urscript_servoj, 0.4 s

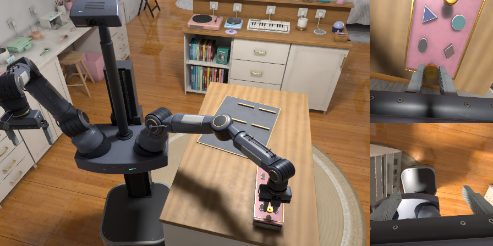R joints -12 10 14 67 -22 110 20, 397 -203 1284, 0 0 -100, 0 -100 0, 110. L joints -125 -57 -121 30 -65 95 141, 489 646 979, 0 0 -100, 12 99 0, 25. Torso joints 531. Base. Camera 1144 317 1983, -76 1 -65, 2 100 -1
servoj([-0.2115, 0.1804, 0.2454, 1.1739, -0.3815, 1.9277, 0.3472]) # right
rq_move(0) # right
servoj([-2.1867, -0.9898, -2.1177, 0.5179, -1.1378, 1.6592, 2.4685]) # left
rq_move(197) # left
set_torso([0.531])
set_base([0.000, 0.000, 0.0000])

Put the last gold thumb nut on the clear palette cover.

servoj([-2.1977, -0.9982, -2.1226, 0.4977, -1.1417, 1.6570, 2.4717]) # left
rq_move(254) # left
